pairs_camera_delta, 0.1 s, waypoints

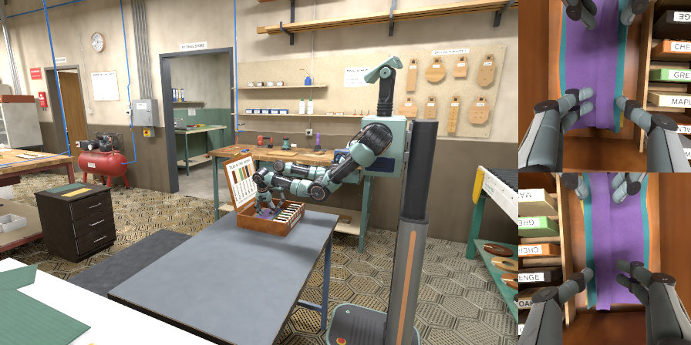R 87 195 1663, -14 99 -3, -90 -12 41, 32, tips 0 -25 145, 12 24 147, -12 24 147. L 36 221 1559, 11 87 48, 90 12 -42, 32, tips 0 25 145, 12 -24 147, -12 -24 147. Base. Camera 1458, 0 -97 -24

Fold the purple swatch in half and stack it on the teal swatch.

R: position x=+1 y=-4 z=-2 rotation rx=+0.5 ry=+0.0 rz=-0.3 grip=+1 thumb thumb_x=+0 thumb_y=-1 thumb_z=+0 index index_x=+0 index_y=+1 index_z=+0 middle middle_x=+0 middle_y=+1 middle_z=+0 | L: position x=+0 y=-5 z=-1 grip=+1 thumb thumb_x=+0 thumb_y=+0 thumb_z=+0 index index_x=+0 index_y=-1 index_z=+0 middle middle_x=+0 middle_y=+0 middle_z=+0 | base forward=+0 left=+0 turn_left=+0.0
